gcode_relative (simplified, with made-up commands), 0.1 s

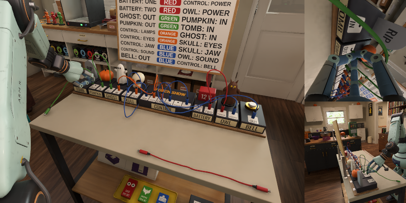R 572 342 89, 69 -16 -70, 68 -20 71, 0, tips 0 -5 143, 10 1 145, -10 2 145. Base. Camera -41 -224 491, 77 30 -56, 36 -93 0

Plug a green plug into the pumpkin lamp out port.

G91 G1 X2.8 Y-0.8 Z-1.0 A0.5 B0.8 C0.0 S6.6
